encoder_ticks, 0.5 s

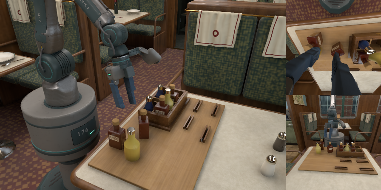R joints -9 -2 137 -11 29 30, 418 41 165, 29 -5 -96, 21 98 2, 39. Torso joints 49. Base. Camera 901 -526 619, -52 69 -50, 80 60 -1
1941,2030,3605,1924,2378,2394,39,49,0,0,2048

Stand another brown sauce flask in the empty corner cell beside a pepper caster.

2053,2059,3598,1873,2367,2492,39,49,0,0,2048
